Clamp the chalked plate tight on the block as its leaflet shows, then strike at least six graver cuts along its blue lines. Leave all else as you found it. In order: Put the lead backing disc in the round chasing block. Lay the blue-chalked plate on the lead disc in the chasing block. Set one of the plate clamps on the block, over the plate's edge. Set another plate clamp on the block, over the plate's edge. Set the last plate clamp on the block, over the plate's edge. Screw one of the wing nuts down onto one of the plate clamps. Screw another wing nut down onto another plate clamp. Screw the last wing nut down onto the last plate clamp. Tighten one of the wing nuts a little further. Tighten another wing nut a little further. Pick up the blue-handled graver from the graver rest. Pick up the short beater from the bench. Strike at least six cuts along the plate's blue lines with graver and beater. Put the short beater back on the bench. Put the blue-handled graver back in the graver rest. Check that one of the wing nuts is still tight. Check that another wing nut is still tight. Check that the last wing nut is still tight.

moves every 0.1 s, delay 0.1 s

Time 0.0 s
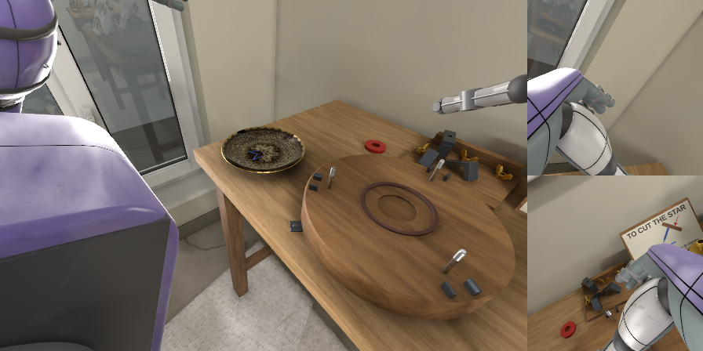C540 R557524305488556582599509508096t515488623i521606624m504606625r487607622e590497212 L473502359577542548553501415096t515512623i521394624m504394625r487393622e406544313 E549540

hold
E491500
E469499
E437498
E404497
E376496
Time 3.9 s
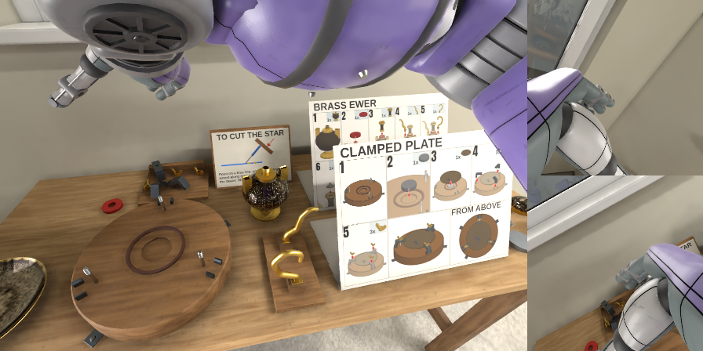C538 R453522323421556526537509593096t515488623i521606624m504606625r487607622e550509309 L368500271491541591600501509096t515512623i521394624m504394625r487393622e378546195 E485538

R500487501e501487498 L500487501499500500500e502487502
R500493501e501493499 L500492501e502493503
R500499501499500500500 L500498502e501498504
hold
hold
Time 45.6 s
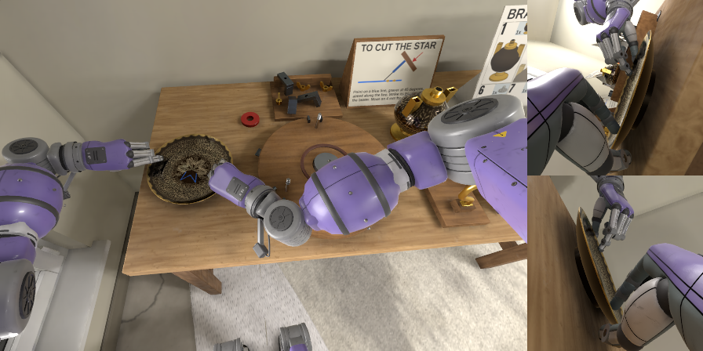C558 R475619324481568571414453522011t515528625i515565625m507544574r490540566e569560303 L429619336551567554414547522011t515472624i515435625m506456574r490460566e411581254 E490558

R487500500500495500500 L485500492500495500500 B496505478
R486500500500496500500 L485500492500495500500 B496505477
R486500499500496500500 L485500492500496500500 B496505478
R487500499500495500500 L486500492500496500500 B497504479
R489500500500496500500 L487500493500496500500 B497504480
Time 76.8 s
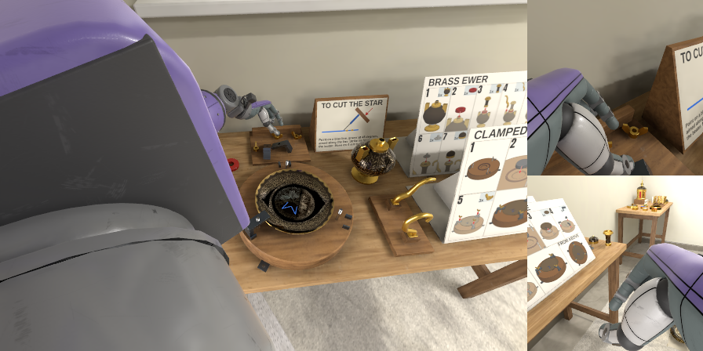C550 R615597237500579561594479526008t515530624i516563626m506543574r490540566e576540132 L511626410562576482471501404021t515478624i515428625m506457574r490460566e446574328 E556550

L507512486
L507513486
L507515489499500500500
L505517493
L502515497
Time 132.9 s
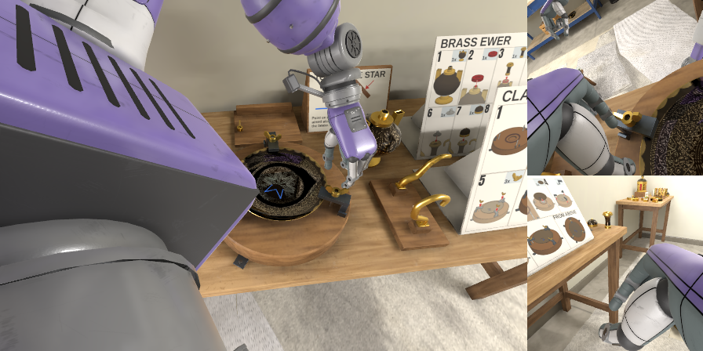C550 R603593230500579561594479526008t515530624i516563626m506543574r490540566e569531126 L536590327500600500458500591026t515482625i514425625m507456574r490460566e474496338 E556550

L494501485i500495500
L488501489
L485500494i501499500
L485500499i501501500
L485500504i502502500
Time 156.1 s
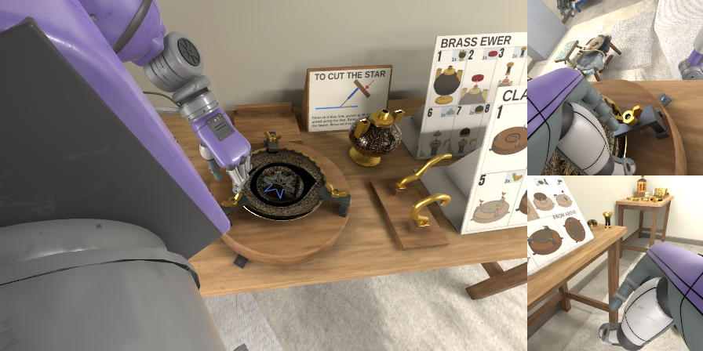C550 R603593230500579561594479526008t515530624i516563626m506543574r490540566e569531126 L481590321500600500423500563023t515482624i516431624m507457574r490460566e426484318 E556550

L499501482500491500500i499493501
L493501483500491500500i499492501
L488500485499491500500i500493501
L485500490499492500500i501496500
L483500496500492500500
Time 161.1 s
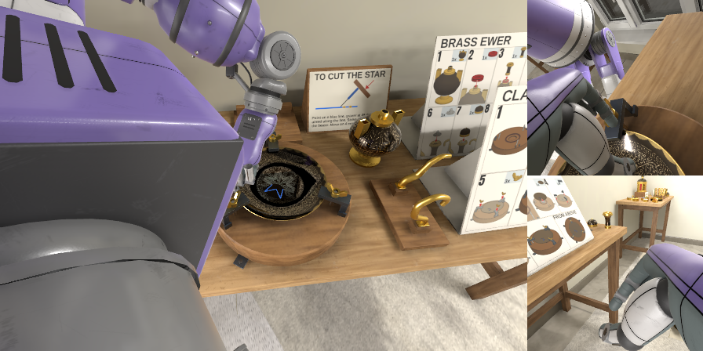C550 R603593230500579561594479526008t515530624i516563626m506543574r490540566e569531126 L488590326499600500541500591026t515481624i515424625m507457574r490460566e442503337 E556550

hold
hold
L499500499500498499500
L497501498500492499500
L495501497501485500500
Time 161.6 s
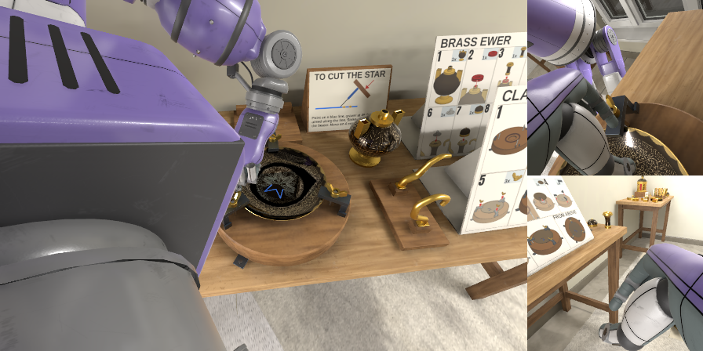C550 R603593230500579561594479526008t515530624i516563626m506543574r490540566e569531126 L489590326500600500539500592025t515481624i515426625m507457574r490460566e443503337 E556550

L495501497501481500500
L496501498500480500500i499498500
L496500499500480500500i499497500
L496500500500481500500i499496500
L497500499500481500500
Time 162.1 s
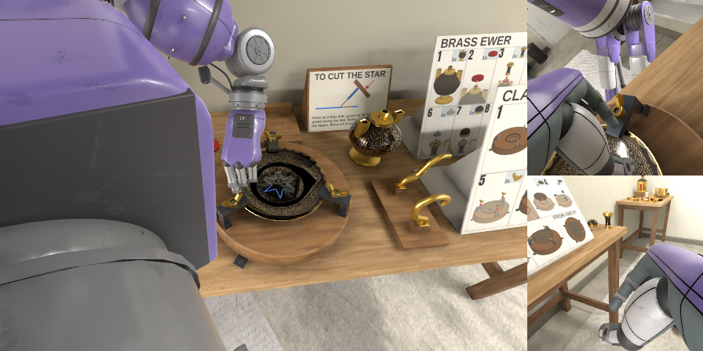C550 R603593230500579561594479526008t515530624i516563626m506543574r490540566e569531126 L486591325500600501505499600025t515482624i515427625m507457574r490460566e434503334 E556550

L497500498500481500500
L497500498500480500500i499497500
L497500498500480500500
L497500498500481500500i499496500
L497500497500481500500
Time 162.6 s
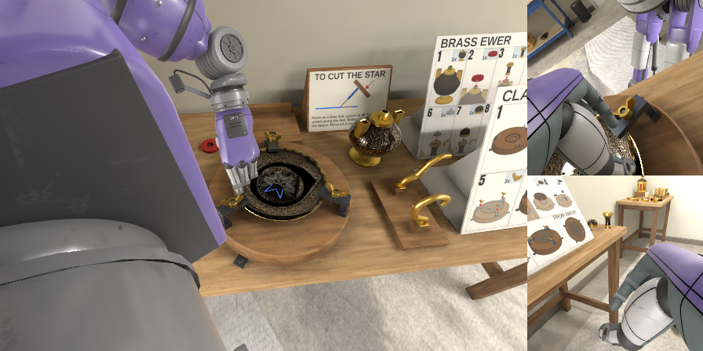C550 R603593230500579561594479526008t515530624i516563626m506543574r490540566e569531126 L484591325500600501468499595025t515482624i515426625m507457574r490460566e430496328 E556550

L497500496500481500500i499496500
L497500496500481500500
L497500496500480500500
L498500496500481500500
L498500495500481500500i500496501
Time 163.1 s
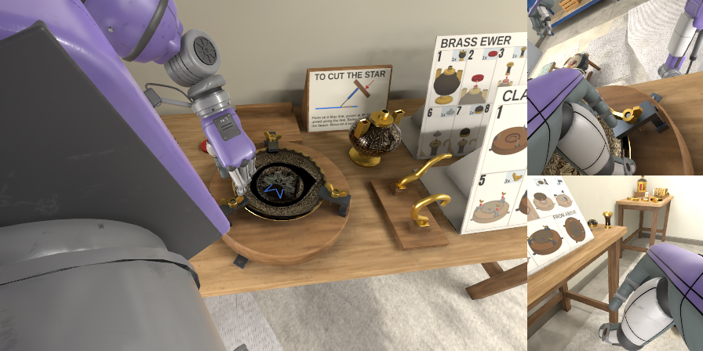C550 R603593230500579561594479526008t515530624i516563626m506543574r490540566e569531126 L482591323500600500436499577026t515482624i514425625m507457574r490460566e426489322 E556550

L498501495500481500500
L498501494500481500500
L498500494500481500500
L498500494500481500500
L499500494500482500500i501499500
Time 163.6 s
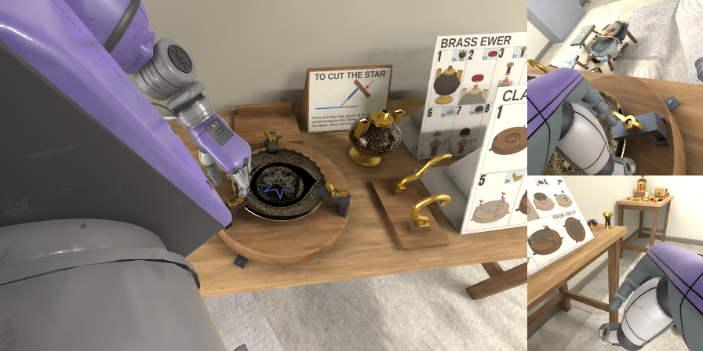C550 R603593230500579561594479526008t515530624i516563626m506543574r490540566e569531126 L481591320500600500413500550027t515481624i514423626m507457574r490460566e422485316 E556550

L499500496500489500500
hold
Li501500500
hold
L500500500500501500500
L501500500500507500500
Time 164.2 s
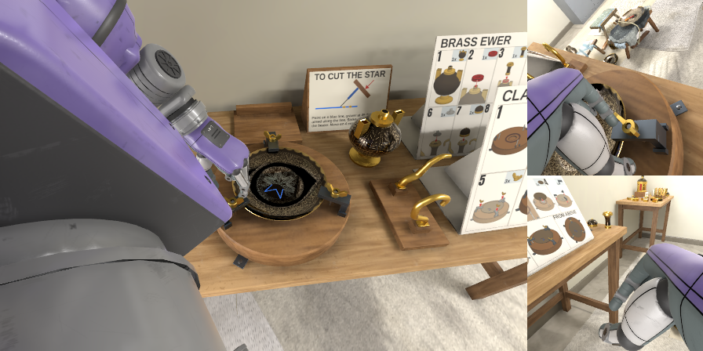C550 R603593230500579561594479526008t515530624i516563626m506543574r490540566e569531126 L481591319500600500407500537027t515482624i515423626m507457574r490460566e420484313 E556550

L503500500500515500500i500501499
L503500500500518500500
L503500500500518500500
L503500499500518500500e506506510
L503500498500518500500
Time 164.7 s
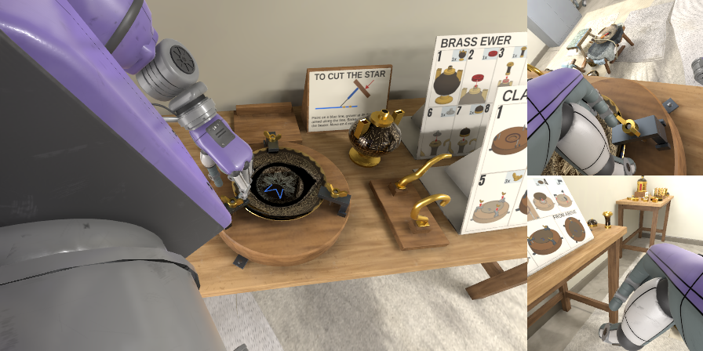C550 R603593230500579561594479526008t515530624i516563626m506543574r490540566e569531126 L482591319500600500419500558026t515482624i515425625m507457574r490460566e423485317 E556550

L502500499500518500500i500500501
L502500499500518500500
L502500498500518500500
L502500498500517500500i501500500
L502500498500517500500
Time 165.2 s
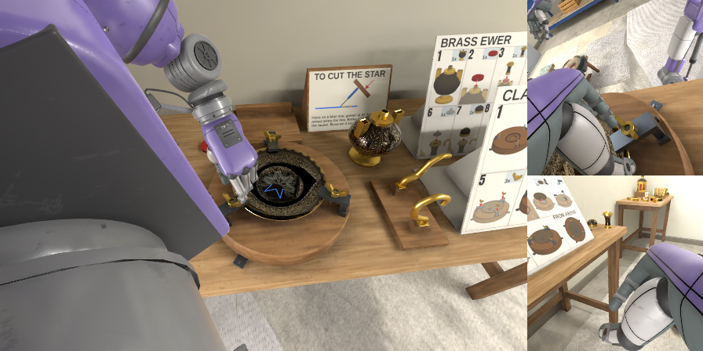C550 R603593230500579561594479526008t515530624i516563626m506543574r490540566e569531126 L484591319500600501443500582026t515482624i514425625m507457574r490460566e427488322 E556550

L502500498500518500500
L501500498500518500500
L500500498500518501500
L500500497500518501500i502499501e504510509
L500500497500518500500
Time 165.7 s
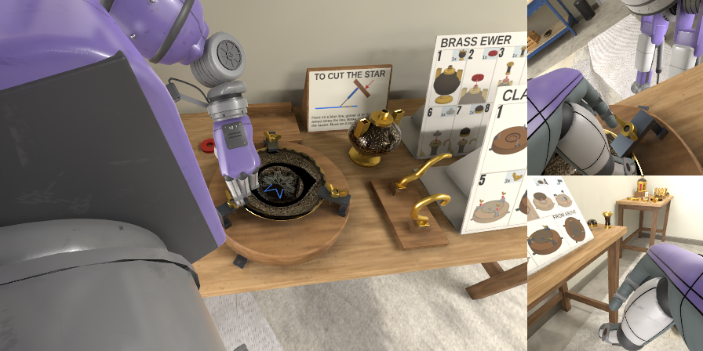C550 R603593230500579561594479526008t515530624i516563626m506543574r490540566e569531126 L485591318500600501472499596026t515482624i514425625m507457574r490460566e431492327 E556550

L500501497500518500500i502498500
L499501497500518500500
L498500497500519500500
L498500497500519501500
L497500497500519501500
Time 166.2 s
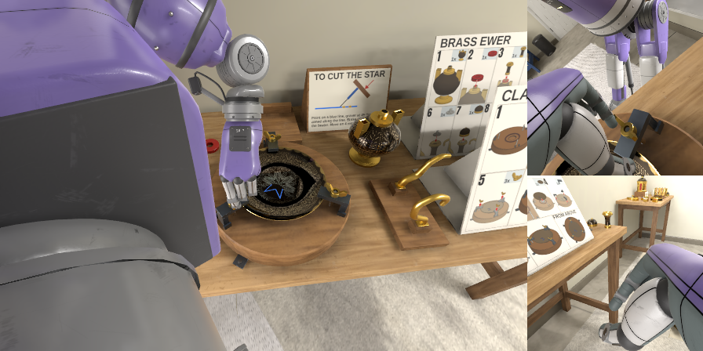C550 R603593230500579561594479526008t515530624i516563626m506543574r490540566e569531126 L486591317501600501505499600025t515482624i514426625m507457574r490460566e434498332 E556550

L497501497500518500500
L496501497499518500500i503497501
L495500497499518501500
L493501497500512501500
L490501497i504496501
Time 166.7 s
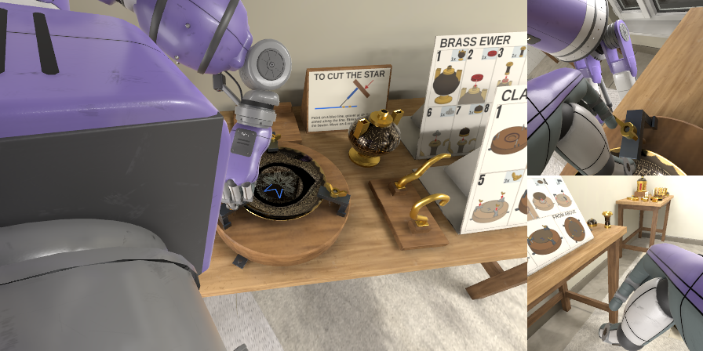C550 R603593230500579561594480526008t515530624i516563626m506543574r490540566e569531126 L487591316501600501536499593025t515482624i514426625m507457574r490460566e438502336 E556550

L488501498
L488501498i504494501
L499500501500501500500i505493501
L501500502500501501500i505492501
Li504493500
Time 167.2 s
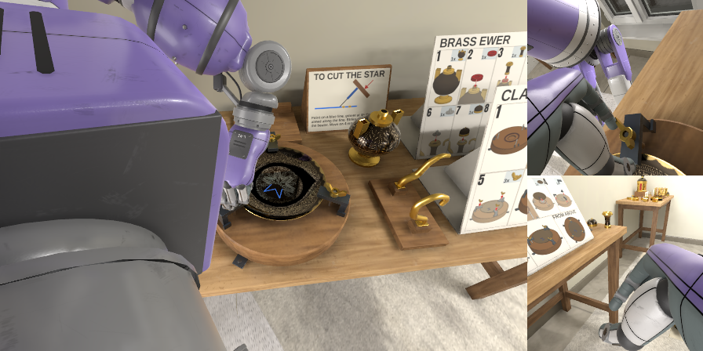C550 R603593230500579561594479526008t515530624i516563626m506543574r490540566e569531126 L486590316502600501539498592025t515482624i515426626m507457574r490460566e438502336 E556550

L497501500
Li502495500
hold
L497498501500502501500
L499490502i501495501
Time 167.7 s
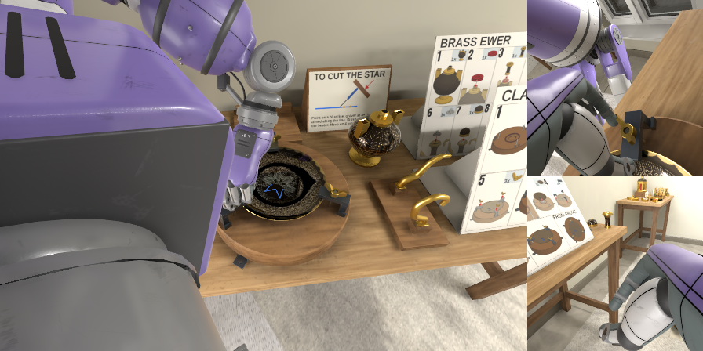C550 R603593230500579561594479526008t515530624i516563626m506543574r490540566e569531126 L487591316501600501539499592026t515481624i516424625m507457574r490460566e439502336 E556550

L504482502
L513482502500498500500i501498500
L522488502500494500500i499503500
L524497503499489500500i498504499
L523503504499484500500i498504500
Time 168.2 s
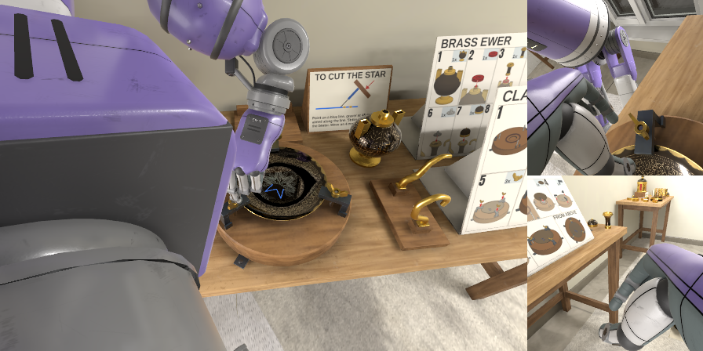C550 R603593230500579561594479526008t515530624i516563626m506543574r490540566e569531126 L492584317500600501537499593028t515482624i517420626m507457574r490460566e442499336 E556550

L521504504500482500500
L521503505500481500500i500501500
L522502505500481500500
L522502506500482499500
L522501506500482499500
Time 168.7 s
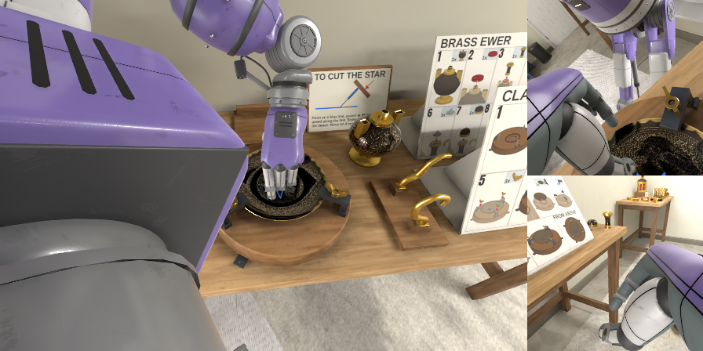C550 R603593230500579561594479526008t515530624i516563626m506543574r490540566e569531126 L504585319499600500505500600026t515482624i515424626m507457574r490460566e448499338 E556550

L522500506500481499500
L521499505500482500500
L521498506500482500500
L521498506500482500500
L521498506500482499500
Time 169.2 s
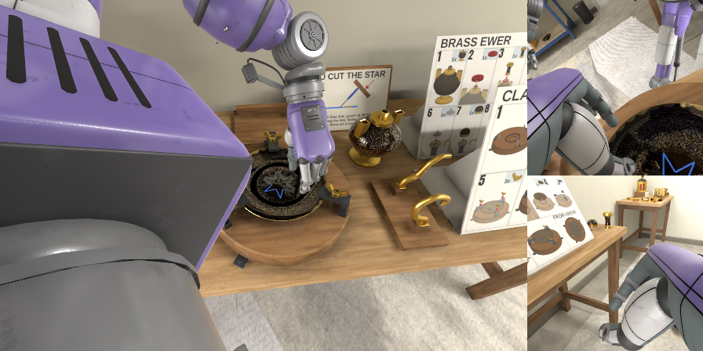C550 R603593230500579561594479526008t515530624i516563626m506543574r490540566e569531126 L516585323499600500470500596026t515482624i515424626m507457574r490460566e451498338 E556550

L522497506500481499500
L521496506500481500500
L521497506500482500500
L519500505500483500500
L515506504500485500500
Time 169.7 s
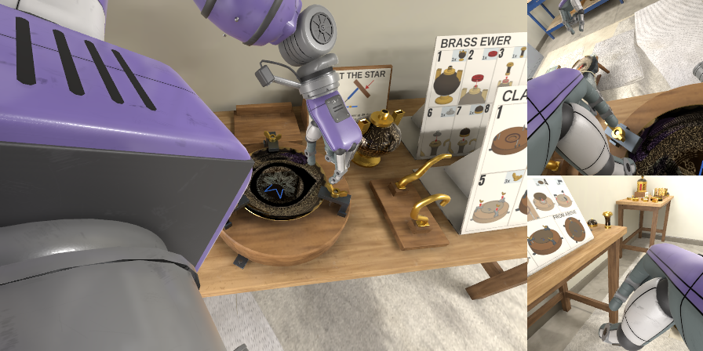C550 R603593230500579561594479526008t515530624i516563626m506543574r490540566e569531126 L527584326499600500440500580026t515482624i515424626m507457574r490460566e455496338 E556550

L510512503500488499500
L505518501
L501518500
L500510500500500500500
hold
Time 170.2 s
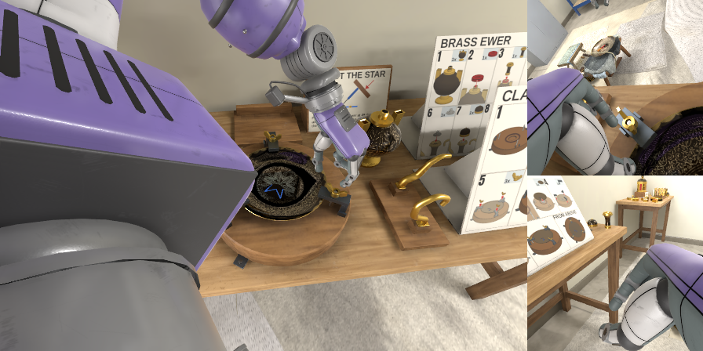C550 R603593230500579561594479526008t515530624i516563626m506543574r490540566e569531126 L532590327500600499427500568026t515482624i515424626m507457574r490460566e459497339 E556550

hold
hold
L500500499
L501500497
L501500496
L501500496
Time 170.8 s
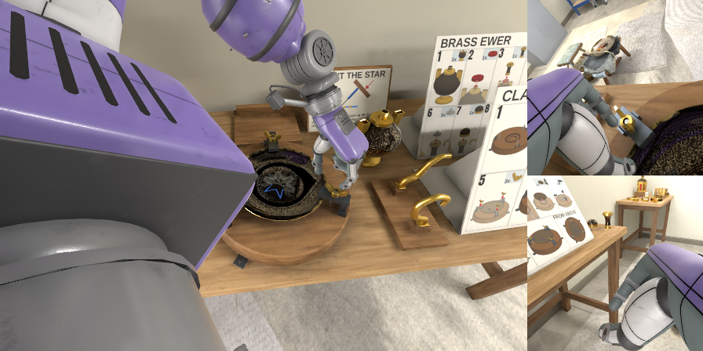C550 R603593230500579561594479526008t515530624i516563626m506543574r490540566e569531126 L532591326500600499427500568026t515482624i515424626m507457574r490460566e460498339 E556550

L502500497500506500500
L503500498500513500500
L503500499500518500500
L503500499500519500500
L502500498500519500500
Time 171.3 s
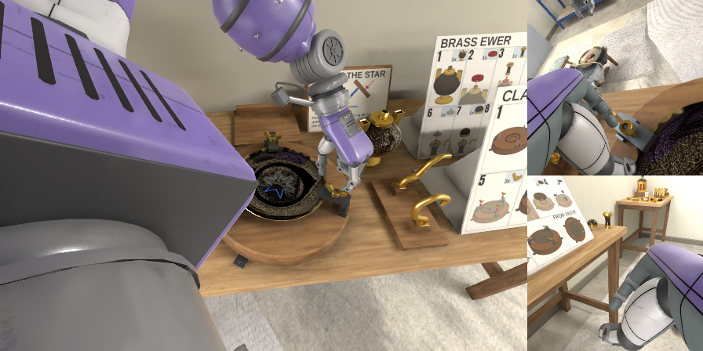C550 R603593230500579561594479526008t515530624i516563626m506543574r490540566e569531126 L534591325500600499439500579026t515482624i515425625m507457574r490460566e463499340 E556550

L502500497500519500500
L502500497499519500500
L501501497499519500500
L500501496500519501500
L500500496500519501500i501497500e516505500
